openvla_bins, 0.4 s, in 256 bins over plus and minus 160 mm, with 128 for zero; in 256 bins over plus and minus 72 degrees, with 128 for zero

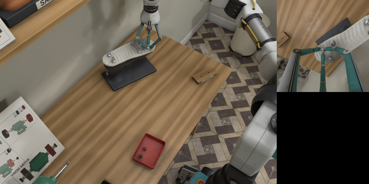R 46 -221 1253, -2 58 81, -82 -47 31, 20, tips 0 -16 199, 15 8 199, -14 8 200. Base. Camera 1071, 3 -58 -81

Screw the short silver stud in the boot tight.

128 128 128 128 128 128 0 128 134 128 123 125 127 134 124 127 128 128 128
